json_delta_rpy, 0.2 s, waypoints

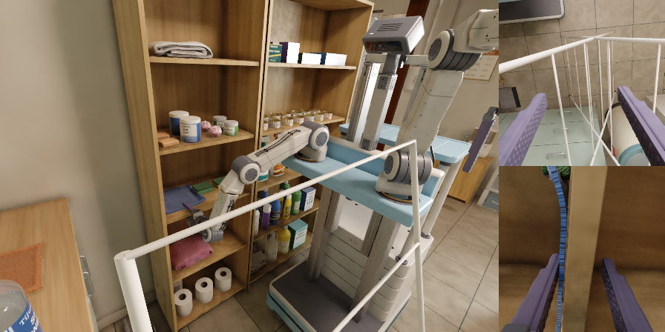R 725 -503 -18, 2 -100 -9, -1 9 -100, 44. L 517 391 496, 0 0 -100, 0 100 0, 80. Camera 1108 407 660, -58 -70 -42, -78 62 6

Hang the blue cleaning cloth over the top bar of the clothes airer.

{"right": {"position": {"x": -0.6, "y": 30.2, "z": -1.2}, "rotation": {"roll": 0.1, "pitch": 0.0, "yaw": 0.0}}, "left": {"position": {"x": -0.4, "y": 0.3, "z": -0.2}}}
